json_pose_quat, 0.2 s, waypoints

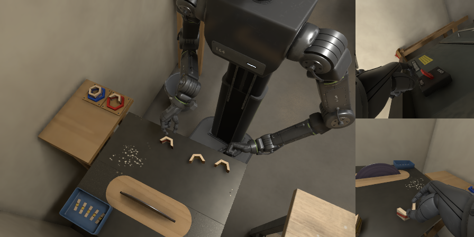R 362 -114 981, 37 36 -86, 76 -65 5, 9, tips 13 24 104, 13 55 105, 5 37 62, -8 34 55, -18 33 50. L 271 121 820, 96 -14 -26, 14 99 0, 0, tips 28 -65 79, 24 -92 102, 4 -33 53, -8 -31 49, -19 -31 46. Base. Camera 691 181 1878, -39 -30 -87, -58 81 -2
{"right": {"position": [0.362, -0.114, 0.981], "rotation": [0.089, -0.874, -0.408, -0.250], "gripper": 0.009, "thumb": [0.013, 0.024, 0.104], "index": [0.013, 0.055, 0.105], "middle": [0.005, 0.037, 0.062], "ring": [-0.008, 0.034, 0.055], "little": [-0.018, 0.033, 0.050]}, "left": {"position": [0.271, 0.121, 0.820], "rotation": [0.606, 0.056, 0.793, -0.042], "gripper": 0.000, "thumb": [0.028, -0.065, 0.079], "index": [0.024, -0.092, 0.102], "middle": [0.004, -0.033, 0.053], "ring": [-0.008, -0.031, 0.049], "little": [-0.019, -0.031, 0.046]}, "base": [0.000, 0.000, 0.000]}

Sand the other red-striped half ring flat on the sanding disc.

{"right": {"position": [0.359, -0.109, 0.982], "rotation": [0.059, -0.915, -0.307, -0.254], "middle": [0.005, 0.037, 0.063], "little": [-0.017, 0.033, 0.050]}, "left": {"position": [0.271, 0.122, 0.820], "thumb": [0.028, -0.066, 0.079], "ring": [-0.008, -0.032, 0.049], "little": [-0.018, -0.031, 0.046]}}
